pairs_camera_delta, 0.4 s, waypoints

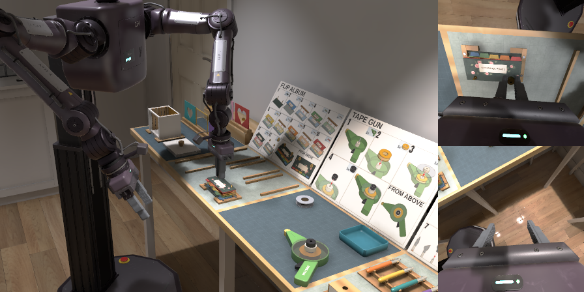R -192 159 1270, 50 80 35, 4 38 -93, 71. L 5 96 1683, 0 93 38, -43 -34 84, 15. Camera 771, 0 -93 -38

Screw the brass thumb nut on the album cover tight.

R: position x=+0 y=+0 z=+0 | L: position x=+0 y=+0 z=+0 rotation rx=+0.0 ry=-0.8 rz=-0.6 grip=+8
